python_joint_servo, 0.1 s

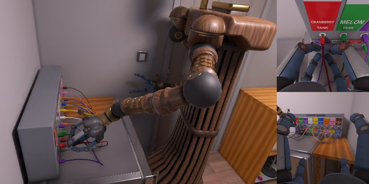R joints 5 -59 10 126 134 -52 4, 317 -180 156, 88 45 17, 44 -59 -68, 195, tips 0 -110 179, 109 0 179, 0 109 179, -109 0 179. L joints 74 94 -128 125 7 -53 -120, 671 450 153, 75 15 -64, 59 -60 55, 19, tips 0 19 178, 20 0 178, 0 -20 178, -21 0 178. Torso joints 441. Base. Camera 485 1170 810, -11 -88 -45, -99 7 10
right.servo_j([0.083, -1.035, 0.172, 2.197, 2.341, -0.899, 0.064])
right.gripper.move(0.195)
right.move_thumb(0.000, -0.110, 0.179)
right.move_index(0.109, 0.000, 0.179)
right.move_middle(0.000, 0.109, 0.179)
right.move_ring(-0.109, 0.000, 0.179)
left.servo_j([1.290, 1.634, -2.234, 2.175, 0.129, -0.932, -2.092])
left.gripper.move(0.019)
left.move_thumb(0.000, 0.019, 0.178)
left.move_index(0.020, 0.000, 0.178)
left.move_middle(0.000, -0.020, 0.178)
left.move_ring(-0.021, 0.000, 0.178)
torso.move(0.441)
base.move(0.000, 0.000, 0.000)

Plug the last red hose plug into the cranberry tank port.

left.servo_j([1.289, 1.635, -2.235, 2.174, 0.131, -0.930, -2.093])
left.gripper.move(0.015)
left.move_thumb(0.000, 0.016, 0.179)
left.move_index(0.018, 0.000, 0.179)
left.move_middle(0.000, -0.017, 0.179)
left.move_ring(-0.019, 0.000, 0.179)
